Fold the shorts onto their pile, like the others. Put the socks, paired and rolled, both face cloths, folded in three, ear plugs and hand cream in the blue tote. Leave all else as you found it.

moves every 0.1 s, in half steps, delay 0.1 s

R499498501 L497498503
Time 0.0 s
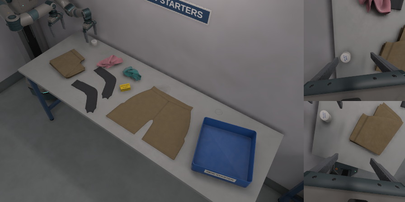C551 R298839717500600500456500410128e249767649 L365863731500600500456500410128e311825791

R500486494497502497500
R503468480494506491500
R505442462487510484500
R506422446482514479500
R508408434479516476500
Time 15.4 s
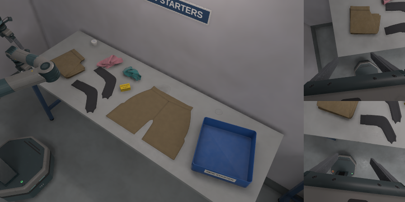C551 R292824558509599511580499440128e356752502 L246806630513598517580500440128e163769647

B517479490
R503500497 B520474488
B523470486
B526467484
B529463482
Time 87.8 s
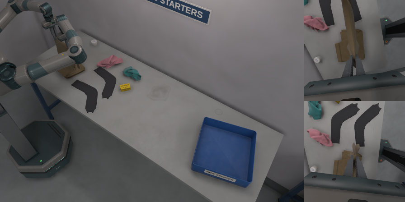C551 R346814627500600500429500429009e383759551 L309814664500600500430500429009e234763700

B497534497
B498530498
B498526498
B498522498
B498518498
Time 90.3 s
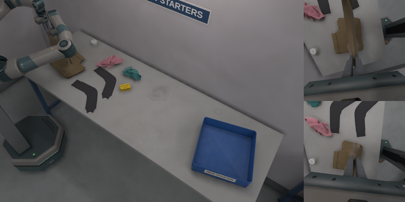C551 R329814641500600500428500430009e365759564 L292814678500600500429500430009e217763715

hold
hold
hold
hold
hold
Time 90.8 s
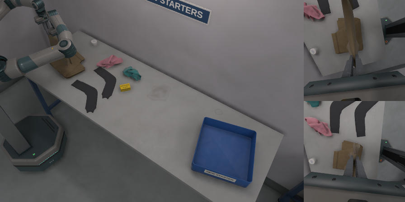C551 R329814641500600500428500430009e365759564 L292814678500600500429500430009e217763715

hold
hold
hold
hold
R506498509 L506498509
R515496521 L515496521
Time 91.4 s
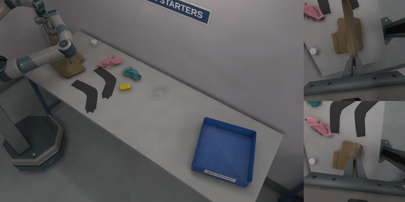C551 R329814641500600500428500430009e365759564 L292814678500600500429500430009e217763715

R527496536 L527498538
R535498547 L534498548
R541498553 L539498554
R542498554 L542496554
R543496553 L543496555
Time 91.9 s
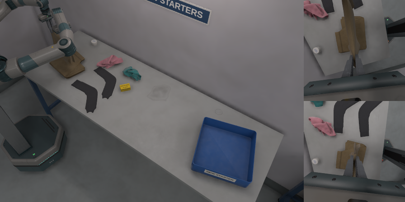C551 R336814649499600500428499430009e363760569 L299814687500600499429499430009e219764714

R543496553 L542496554
R545496554 L543496555
R545496554 L545498554
R545496554 L545498554e543496481
R546498553 L545498554e541494479
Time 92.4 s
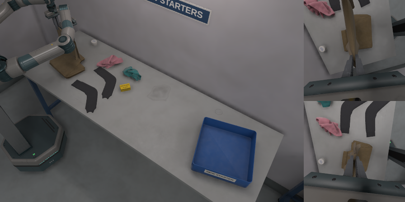C551 R345814661499600500428499430009e360760577 L308814698500600499429499430009e225764712

R546498550 L546496553
R546498550 L546496553
R548498551503500497500 L548498551
R548502551504500496500 L548502551504500499500
R548512548504500493500 L546512550507500496500
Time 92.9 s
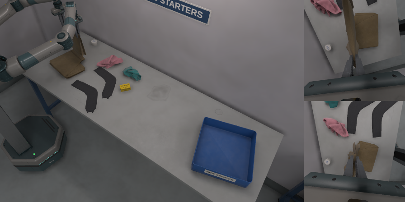C551 R356814673499600500428500430009e354761588 L319814710500600499429499430009e235763706

R546522544506500492500 L545522546509500494500
R537534534507500490500 L537534534509502492500
R522544523511500489500 L524546521511502489500
R504552504513500487500 L504552504513500487500e477530520
R487554487514500486500 L486554489514500486500e456532532
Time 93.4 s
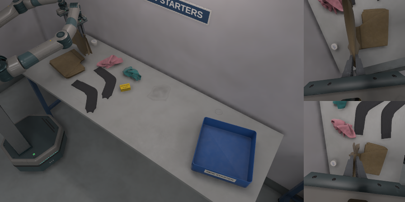C551 R363821680505600504429507430009e352763592 L326821717504600505428506430009e239766704

R473548473513500487500 L472548474514500486500e443528536
R465542464513500487500 L462542464511500486500
R459536459514500489500 L456538459510500487500
R457534456513500490500 L455534457510500487500
R457534456513500490500 L457534456510500487500
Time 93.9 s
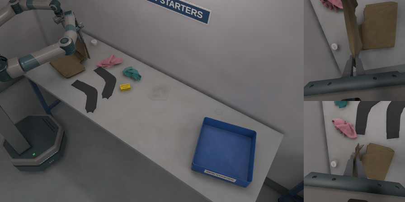C551 R357830674515598514430520432009e359768582 L320830712514598514430520432009e228771712

R458536457510500490500e520514461 L458536457511500489500
R459540459511500489500 L459540459511500489500
R462540462511500489500 L459542461511500489500
R462542462511500489500 L461542463511500489500
R462542462511500489500 L462542462511500489500
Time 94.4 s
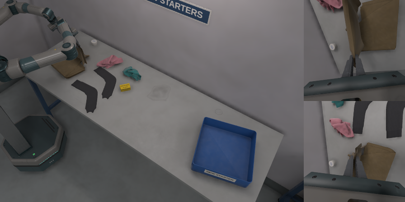C551 R349839667523595522432532434009e364771572 L312839704522595522432532434009e218776716

R461542460511500489500 L462542462511500489500
R461542460511500489500e507520484 L461540460511500489500e473526510
R459538461513500487500e506526486 L459540461513500487500e473528507
R461538463513500487500 L461538463513502487500e476528507
R466532466511500489500 L465532467511502489500e480528506
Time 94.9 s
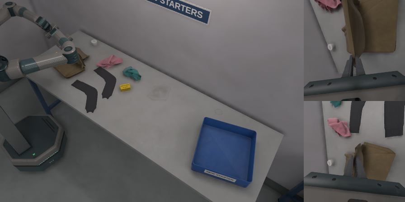C551 R342847659530590530435543437009e366776568 L305847697530590530435543437009e211782718

R475522474509500492500 L473524473509500492500e487520504
R483512483 Le497514500
R492504491 L492504491
R496500496
hold
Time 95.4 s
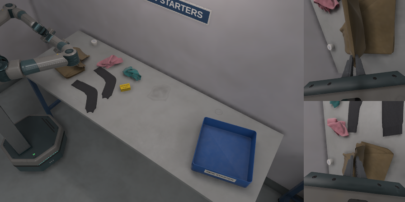C551 R338851655534587534437549439008e366780566 L301851693535587534437548439009e209786719

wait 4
L497498500
hold
hold
R494504491503500497500 L490506493503500497500
R487512484504500493500 L483512486506500494500
R478522474507500490500 L476522476509500492500
R471528470509500489500 L471526473511500489500
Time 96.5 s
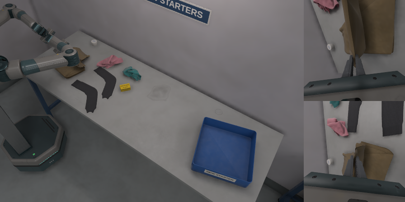C551 R337852655535587535438550439008e367781566 L300852692535587535438550439009e208787719

R468532467511502489500 L468532470513500487500
R468534467513502487500 L466534469513500487500
R469536466513500487500 L466536469513500487500
R469536466511500486500 L468536467513500487500
R469538466511500486500 L468538467513500487500
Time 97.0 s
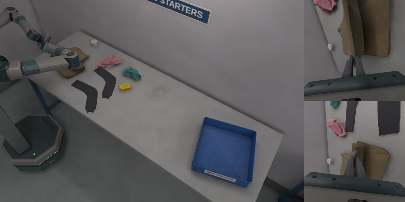C551 R331859649542581541442559444008e366788567 L294859687542581541442559444009e207795719

R469538469511500486500 L469540469513500487500
R469540469513500487500 L469540471513500487500e504552487
R471542470513500487500 L469540471513500487500
R473542470513502487500e481558515 L469542471513500487500
R472542471513500487500e477546525 L472542471513500487500
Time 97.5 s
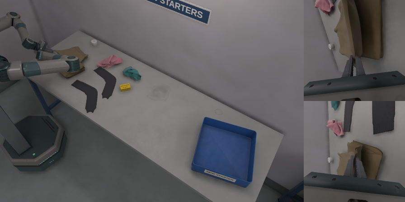C551 R325867643549573548448569449008e364800569 L288867681550573548448569449009e207805717

R469542474513500487500e471490568 L472542474513498487500
R469544474513500487500e452434620 L473544476513498487500
R473544476511500486500e428400661 L473544476513500487500
R480544474510502487500e405410666 L473544476513500487500
R486536477509502489500e408444635 L478538480511500489500
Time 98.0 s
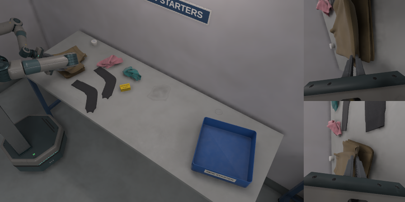C551 R319877638555563555455577456008e356797586 L283876675555564554455577455009e207818713

R490528482506502492500e426472596 L483530483509500492500
R494516486503502494500e453490555 L490518487
Re476494527
hold
hold
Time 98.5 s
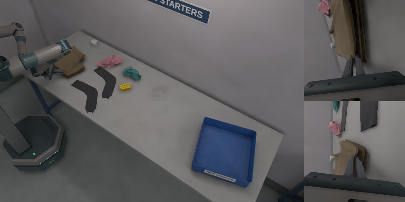C551 R317882635559557557459582460008e342791605 L280882673559557557459582460009e207826710

hold
R501492499500500500515 L500494500500500500514
R501486499500500500518 L500488500500500500518
R497480494 L493488493
R489480489 L487482487
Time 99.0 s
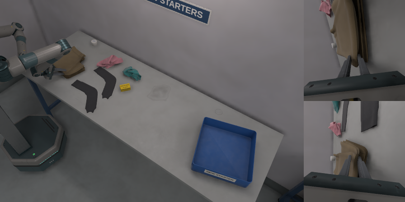C551 R317881635559557557459582460026e342789605 L280881673559556557460583460025e207825710

R482476484 L480478480
R478474480 L479474479
R478474477 L478476477
R478476477 L479476479
R478478477 L482480479
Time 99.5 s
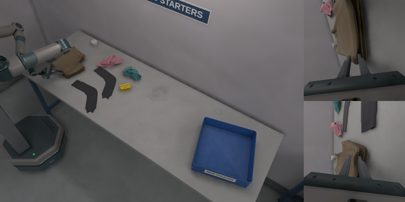C551 R314877632559557557459582460026e341789606 L277877670559557557459582460027e207826709

R479478479 L486482483e514502494
R485484484 L490488487
R493490490
hold
hold
